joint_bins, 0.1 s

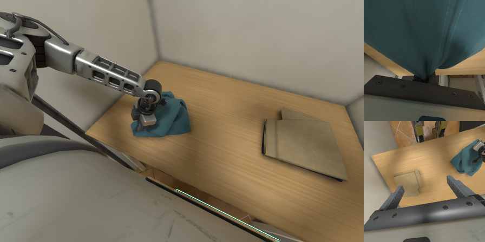R joints 153 34 -109 100 -37 101 -118, 314 -133 477, 0 0 -100, 0 100 0, 110. L joints 91 55 -126 117 -102 85 -152, 293 313 38, -26 36 -90, -62 -77 -13, 7. Torso joints 434. Base. Head 23 55. Camera 106 28 496, 52 23 -82, 40 -92 0

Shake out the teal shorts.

128 128 128 128 128 128 128 255 128 128 128 128 128 128 128 16 128 128 128 128 128 128
